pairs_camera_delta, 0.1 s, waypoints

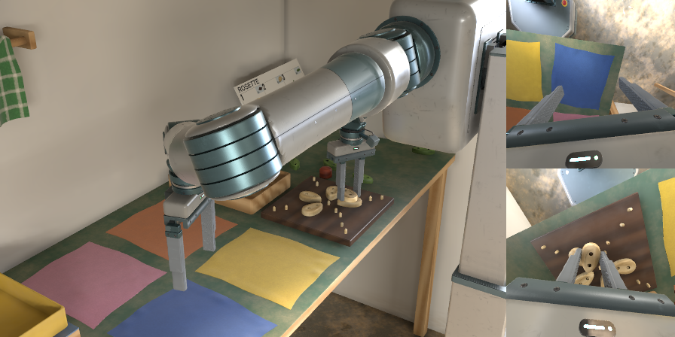R 274 72 1742, 2 90 43, -92 19 -35, 42. L -113 184 1181, 2 90 43, -33 41 -85, 128. Base. Camera 890, -2 -90 -43

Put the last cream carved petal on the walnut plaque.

R: position x=-20 y=+19 z=-18 rotation rx=-0.2 ry=-0.2 rz=+0.1 grip=-10 | L: position x=+0 y=-1 z=+0 rotation rx=+0.0 ry=+0.4 rz=+0.3 | base forward=+0 left=+0 turn_left=+0.0
